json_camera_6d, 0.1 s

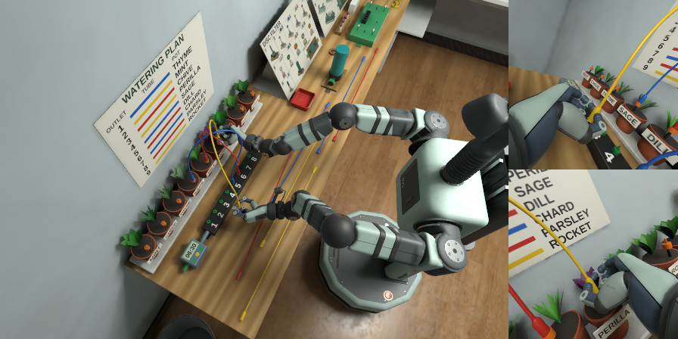R -142 -120 1210, -96 28 3, -25 -89 38, 2, tips 16 28 91, 16 47 92, 6 38 52, -9 36 46. L -64 119 1135, -77 -45 46, 63 -66 41, 2, tips 16 -28 90, 15 -47 92, 6 -38 52, -8 -37 46. Base. Camera 1151, -1 -48 -88
{"right": {"position": [-0.142, -0.120, 1.210], "rotation": [-0.134, -0.356, -0.925, -0.249, -0.891, 0.379], "gripper": 0.002, "thumb": [0.016, 0.028, 0.091], "index": [0.016, 0.047, 0.092], "middle": [0.006, 0.038, 0.052], "ring": [-0.009, 0.036, 0.046]}, "left": {"position": [-0.064, 0.119, 1.135], "rotation": [-0.119, -0.599, -0.792, 0.627, -0.663, 0.408], "gripper": 0.002, "thumb": [0.016, -0.028, 0.090], "index": [0.015, -0.047, 0.092], "middle": [0.006, -0.038, 0.052], "ring": [-0.008, -0.037, 0.046]}, "base": [0.000, 0.000, 0.000]}

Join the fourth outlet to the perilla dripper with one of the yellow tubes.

{"right": {"position": [-0.141, -0.114, 1.219], "rotation": [-0.113, -0.336, -0.935, -0.247, -0.902, 0.354], "gripper": 0.000, "thumb": [0.018, 0.050, 0.076], "index": [0.020, 0.027, 0.076], "middle": [0.006, 0.038, 0.052], "ring": [-0.009, 0.036, 0.047]}, "left": {"position": [-0.065, 0.119, 1.136], "rotation": [-0.120, -0.600, -0.791, 0.628, -0.663, 0.408], "gripper": 0.000, "thumb": [0.016, -0.035, 0.087], "index": [0.017, -0.039, 0.087], "middle": [0.006, -0.038, 0.052], "ring": [-0.008, -0.037, 0.046]}, "base": [0.000, 0.000, 0.000]}
